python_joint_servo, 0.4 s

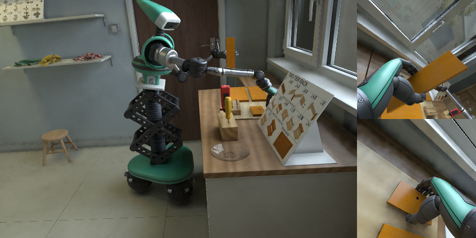R joints 81 45 -78 48 69 -43 20, 709 -425 764, 0 0 -100, 98 -19 0, 68, tips 15 5 125, 21 87 126, 4 87 125, -12 88 122, -28 89 109. L joints 32 12 13 97 87 -73 32, 573 157 1002, -8 -100 -1, -100 8 0, 54, tips 14 -11 124, 23 -80 125, 6 -80 126, -10 -43 56, -22 -42 51. Torso joints 189. Base. Camera 184 -1836 1291, -2 93 -36, 100 -1 -9
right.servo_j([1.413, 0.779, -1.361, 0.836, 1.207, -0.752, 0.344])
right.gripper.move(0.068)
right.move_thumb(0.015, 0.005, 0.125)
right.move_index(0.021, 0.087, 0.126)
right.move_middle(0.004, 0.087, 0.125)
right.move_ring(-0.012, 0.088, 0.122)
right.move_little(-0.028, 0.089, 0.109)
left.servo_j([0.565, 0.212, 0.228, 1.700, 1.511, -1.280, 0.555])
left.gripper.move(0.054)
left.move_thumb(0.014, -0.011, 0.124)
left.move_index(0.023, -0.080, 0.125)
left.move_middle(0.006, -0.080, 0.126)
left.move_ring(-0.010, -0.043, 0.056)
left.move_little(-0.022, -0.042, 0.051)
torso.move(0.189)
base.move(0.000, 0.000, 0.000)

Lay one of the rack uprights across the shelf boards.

right.servo_j([1.415, 0.785, -1.360, 0.845, 1.205, -0.756, 0.346])
right.gripper.move(0.049)
right.move_thumb(0.020, 0.059, 0.109)
right.move_index(0.020, 0.059, 0.121)
right.move_middle(0.004, 0.072, 0.122)
right.move_ring(-0.012, 0.079, 0.122)
right.move_little(-0.027, 0.085, 0.109)
left.servo_j([0.565, 0.212, 0.228, 1.701, 1.511, -1.280, 0.555])
left.gripper.move(0.039)
left.move_thumb(0.017, -0.042, 0.118)
left.move_index(0.023, -0.064, 0.123)
left.move_middle(0.005, -0.065, 0.121)
left.move_ring(-0.011, -0.042, 0.056)
